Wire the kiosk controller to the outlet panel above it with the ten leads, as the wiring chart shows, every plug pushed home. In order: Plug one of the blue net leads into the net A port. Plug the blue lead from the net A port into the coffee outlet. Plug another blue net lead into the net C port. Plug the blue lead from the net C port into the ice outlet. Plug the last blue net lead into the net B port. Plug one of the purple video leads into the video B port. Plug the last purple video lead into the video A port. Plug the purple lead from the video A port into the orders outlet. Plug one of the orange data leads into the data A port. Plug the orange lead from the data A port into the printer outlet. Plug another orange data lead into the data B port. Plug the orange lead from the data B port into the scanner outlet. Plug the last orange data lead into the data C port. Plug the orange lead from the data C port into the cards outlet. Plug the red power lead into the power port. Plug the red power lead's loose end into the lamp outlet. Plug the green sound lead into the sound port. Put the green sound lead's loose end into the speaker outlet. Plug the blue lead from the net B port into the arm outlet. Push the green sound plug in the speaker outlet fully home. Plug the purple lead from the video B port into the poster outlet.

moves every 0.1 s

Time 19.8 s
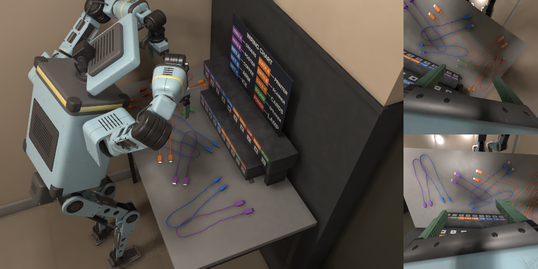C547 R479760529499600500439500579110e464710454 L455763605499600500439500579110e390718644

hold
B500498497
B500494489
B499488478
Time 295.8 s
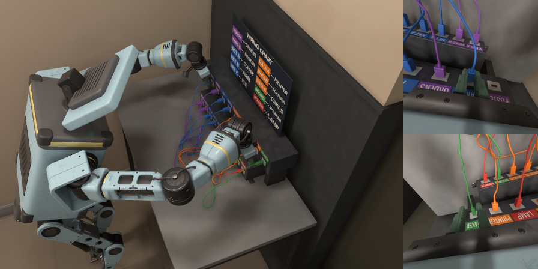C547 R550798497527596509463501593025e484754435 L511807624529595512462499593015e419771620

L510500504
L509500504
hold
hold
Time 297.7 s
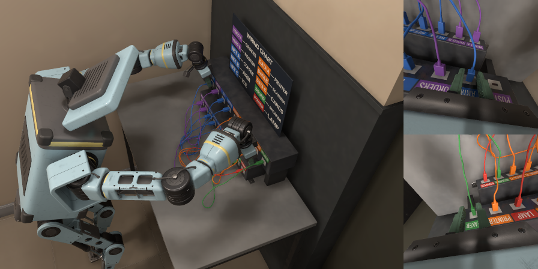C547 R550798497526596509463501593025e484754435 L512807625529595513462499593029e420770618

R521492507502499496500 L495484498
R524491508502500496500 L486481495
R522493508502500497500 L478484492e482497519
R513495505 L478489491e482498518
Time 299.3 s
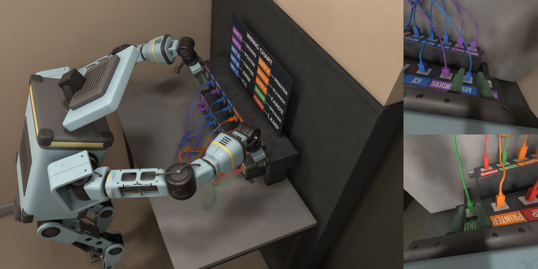C547 R561806501532594513462500593025e485759443 L501798620529595512462500593029e413769627

hold
hold
hold
R500500500500500500475
hold
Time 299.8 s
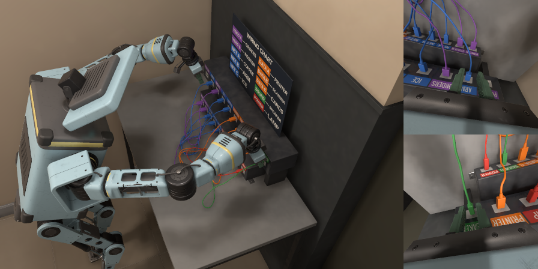C547 R561807501532594513462500593019e485759443 L501798620529595512462500593029e413769627

hold
R500500500
hold
hold
R503500501499500500500
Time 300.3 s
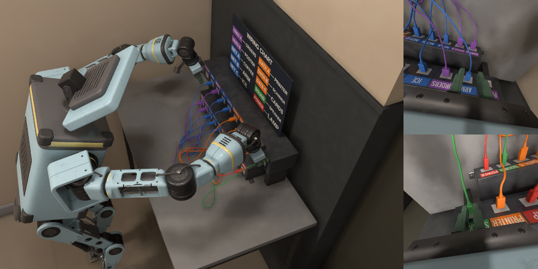C547 R561807501532594513462500593011e485759443 L501798620529595512462500593029e413769627

R506500502498500501500
R508500503498500500500
R508501503
R508501503
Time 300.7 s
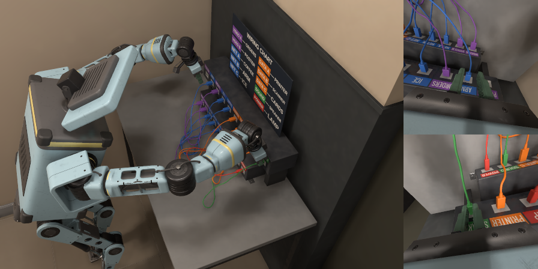C547 R561806501530595510462502592011e486759447 L501798620529595512462500593029e413769627

hold
hold
R503501501
R498501499
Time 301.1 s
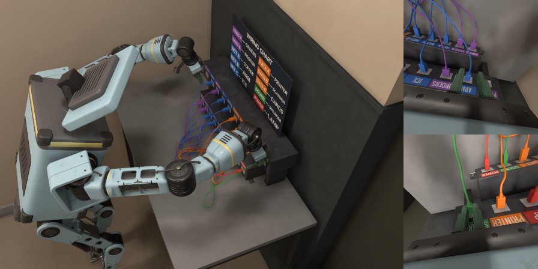C547 R561806501531595511462502592011e486759447 L501798620529595512462500593029e413769627

R497500499
hold
hold
R498500500500500501514 L499499500500500500505
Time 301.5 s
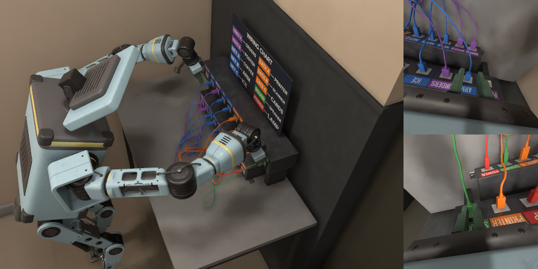C547 R561807501532594511462502593011e486759444 L501798621529595512462500593029e413769627

hold
hold
hold
R500499499 L500501498500501500500
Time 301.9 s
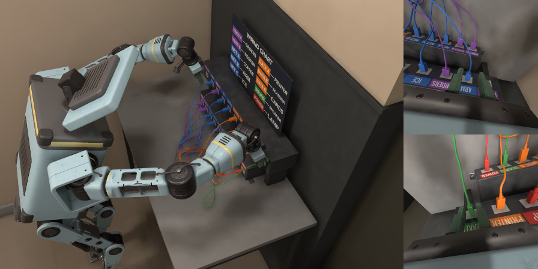C547 R561806501531594511462501593025e486759444 L501798620529595512462500593034e413768627

R498491499 L495503489500505500500
R495483498 L489505477500511500500
R486481495 L484507463500517499500
R477485490 L482509453500522499500
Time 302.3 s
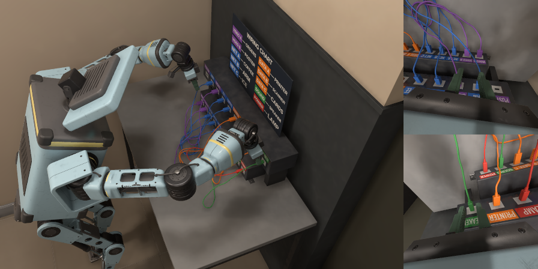C547 R557800500531594511462502592025e485756441 L496801608532595506481500598034e410771629

R478489490 L488511446500528500500
R483494492e496493481 L495512444500531500500e507507493
R491499497 L497514443500532500500e510507490
R497500499 L495515443500531500500e511509489
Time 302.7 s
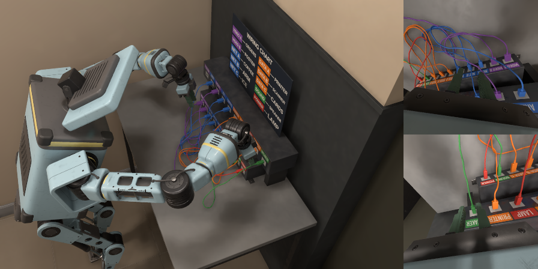C547 R551798497531594511462502593025e483754432 L493806584532595492527499596034e411775627

L491516444500530500500e512510488
L488514445500529500500
L487512445499529500500
L487513444499529500500
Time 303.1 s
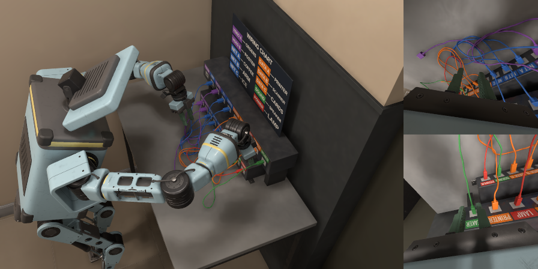C547 R550798497531594511462501593025e483754432 L488812560525594479566500575034e417780621

L487513445500529500500
L486513445500529500500
L486513445499529500500
L486513445499529500500
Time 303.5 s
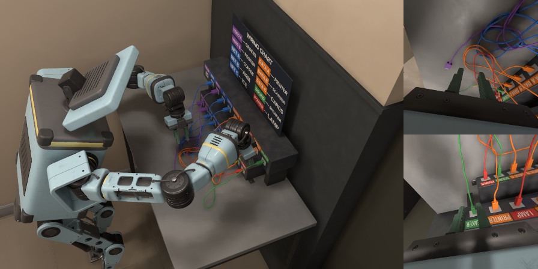C547 R550798497531594511462502593025e483754432 L481818535513594470592500540034e424784611

L485513446499529500500e517504469
L486513447500528500500
L486514449500527500500
L487517454500525500500
